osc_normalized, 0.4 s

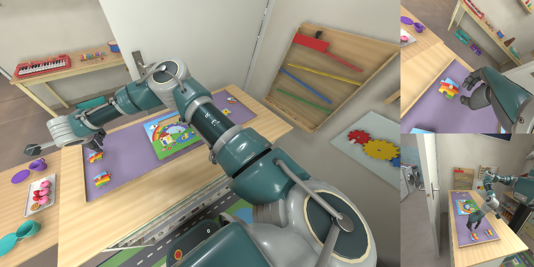R 607 165 58, -2 -1 -100, 100 7 -2, 20, tips 15 30 125, 24 65 126, 6 64 126, -10 40 66, -21 39 59. Base. Camera 118 -40 540, 53 -33 -78, -53 -85 0

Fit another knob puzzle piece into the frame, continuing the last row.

[-0.020, 0.197, -0.038, 0.005, -0.011, 0.011, 0.59, 0.000, 0.000, 0.000, 0.000, 0.000, 0.000, 0.000, 0.000, 0.000, 0.000, 0.000, 0.000, 0.000, 0.000, 0.000, 0.000, 0.000, 0.000]
